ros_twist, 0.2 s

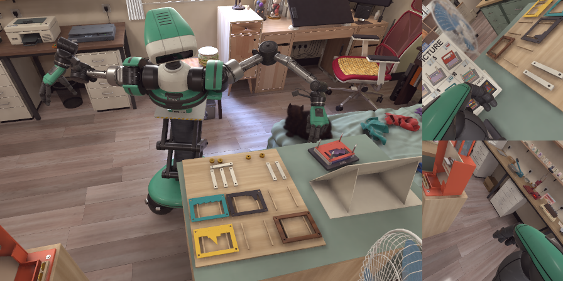R 327 -449 308, 0 0 -100, 76 -65 0, 96, tips 15 -12 123, 21 106 124, 4 106 125, -13 107 122, -28 104 102. L 288 661 146, 0 0 -100, -100 -5 0, 53, tips 15 -13 124, 24 -81 126, 6 -81 126, -10 -40 66, -21 -39 60. Base. Camera 1248 294 925, -75 -7 -66, -9 100 0

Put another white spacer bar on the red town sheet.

right_twist: {linear: {x: 0.000, y: 0.000, z: 0.000}, angular: {x: 0.00, y: 0.00, z: 0.00}}
right_gripper: {position: 0.096}
right_thumb: {thumb_x: 0.000, thumb_y: 0.000, thumb_z: 0.000}
right_index: {index_x: 0.000, index_y: 0.000, index_z: 0.000}
right_middle: {middle_x: 0.000, middle_y: 0.000, middle_z: 0.000}
right_ring: {ring_x: 0.000, ring_y: 0.000, ring_z: 0.000}
right_little: {little_x: 0.000, little_y: 0.000, little_z: 0.000}
left_twist: {linear: {x: 0.042, y: -0.100, z: -0.017}, angular: {x: 0.00, y: 0.03, z: -0.32}}
left_gripper: {position: 0.053}
left_thumb: {thumb_x: 0.000, thumb_y: 0.000, thumb_z: 0.000}
left_index: {index_x: 0.000, index_y: 0.000, index_z: 0.000}
left_middle: {middle_x: 0.000, middle_y: 0.000, middle_z: 0.000}
left_ring: {ring_x: 0.000, ring_y: 0.000, ring_z: 0.000}
left_little: {little_x: 0.000, little_y: 0.000, little_z: 0.000}
cmd_vel: {linear: {x: 0.000, y: 0.000}, angular: {z: 0.00}}
